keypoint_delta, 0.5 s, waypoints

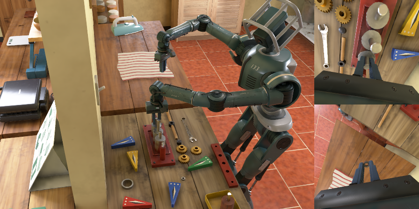R 43 1050 1831, 0 100 0, -61 0 -79, 16. L 6 1148 1449, 0 100 0, -98 0 -18, 16. Base. Camera 1269, 0 58 81, 100 -1 0

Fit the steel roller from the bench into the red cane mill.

R501499500491500488510500513 L500499500484500497517501503 B500500500
